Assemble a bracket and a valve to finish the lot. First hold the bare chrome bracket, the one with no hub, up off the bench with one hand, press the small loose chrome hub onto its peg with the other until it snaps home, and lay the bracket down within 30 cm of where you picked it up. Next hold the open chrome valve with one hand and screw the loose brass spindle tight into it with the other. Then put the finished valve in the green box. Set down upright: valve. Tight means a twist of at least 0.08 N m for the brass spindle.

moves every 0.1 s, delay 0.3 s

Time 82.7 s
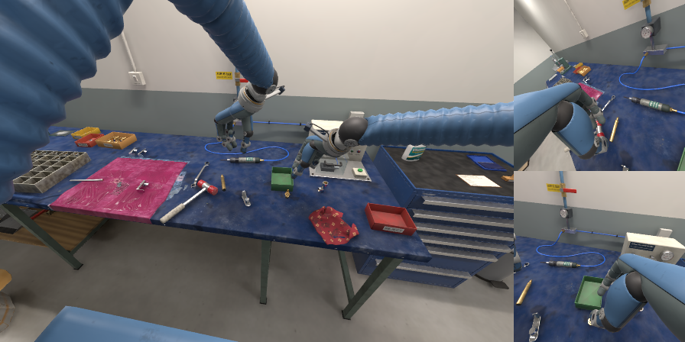C537 R543617412456589506523505597024t526540698i528610700m511570620r482564607e641524299 L480597425499600500584500446035t526455698i542395700m511395699r482435606e467476315

R568475513505495516500 L558503485499498499500e511537522
R569475512505496516500 L558503484499498498500e513540523
R567476512505496516500 L559504484499498498500e516544522
R563477511505496516500 L559504484e520547520
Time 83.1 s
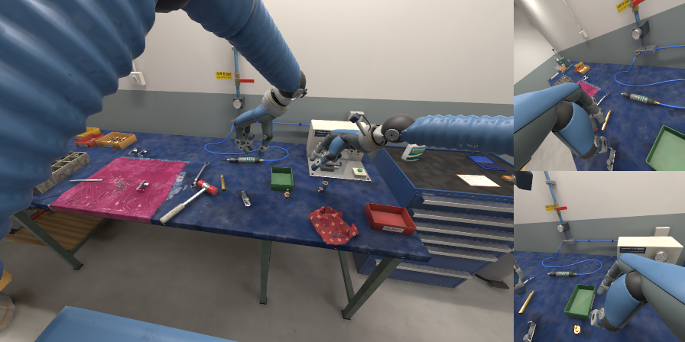C537 R566608417439579506514504599024t526540698i528610700m511570620r482564607e657535284 L500599420498600501585502448035t526455698i542395700m511395699r482435606e470484319

R551481508504496514500 L557503485500498498500e523550518
R538486505503497511500 L553503486e527550514
R522491502 L543503488e526545510
L531502490499499498500e521540508
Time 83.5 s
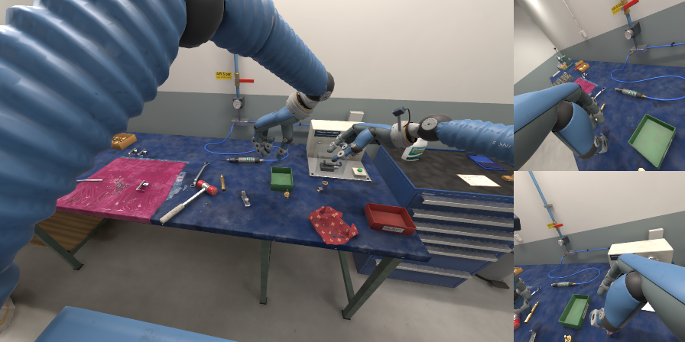C537 R585601421427568505509501600024t526540698i528610700m511570620r482564607e661550278 L519600415498600500587502450035t526455698i542395700m511395699r482435606e475494324

L518501493e515531506
Le509523506
hold
hold
